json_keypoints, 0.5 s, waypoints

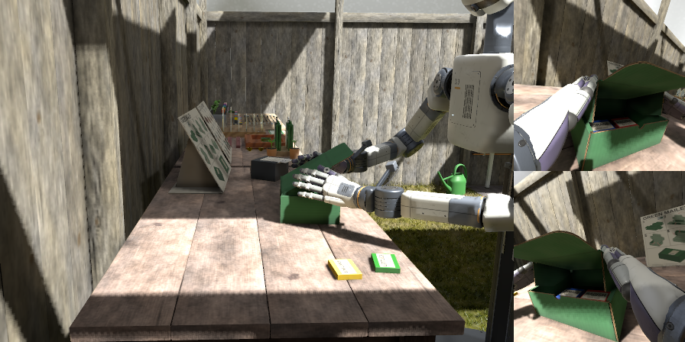R 516 -107 83, 33 83 -44, 87 -10 47, 27, tips 52 106 73, 27 143 97, 4 153 102, -17 145 97, -40 123 85. L 534 74 85, 16 -89 -44, -88 7 -47, 28, tips 51 -105 74, 27 -143 97, 4 -153 102, -18 -145 97, -40 -123 85. Base. Camera 788 1378 428, -4 -98 -21, -100 4 0
{"right": {"points": [476.3, -207.0, 136.5, 495.5, -104.8, 72.1, 536.8, -109.4, 94.5], "thumb": [52.0, 106.0, 73.1], "index": [26.7, 143.1, 96.9], "middle": [4.3, 153.4, 102.1], "ring": [-17.4, 144.9, 97.4], "little": [-40.0, 122.8, 85.5]}, "left": {"points": [514.6, 180.3, 136.9, 512.7, 75.8, 73.3, 554.7, 72.2, 95.9], "thumb": [50.6, -105.3, 73.8], "index": [26.6, -143.0, 96.6], "middle": [4.2, -153.2, 102.1], "ring": [-17.5, -144.6, 97.3], "little": [-40.1, -122.9, 84.9]}, "base": [0.0, 0.0, 0.000]}

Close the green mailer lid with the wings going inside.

{"right": {"points": [480.9, -200.3, 138.8, 490.4, -126.3, 41.3, 533.0, -114.1, 68.5], "thumb": [56.9, 100.6, 77.9], "index": [26.6, 143.2, 96.8], "middle": [4.3, 153.5, 101.9], "ring": [-17.4, 145.0, 97.2], "little": [-40.1, 122.1, 85.1]}, "left": {"points": [517.0, 172.8, 139.5, 512.2, 98.1, 42.1, 552.1, 77.9, 69.9], "thumb": [57.1, -100.5, 78.2], "index": [26.4, -143.3, 97.4], "middle": [4.7, -153.5, 102.2], "little": [-40.2, -123.0, 84.8]}}
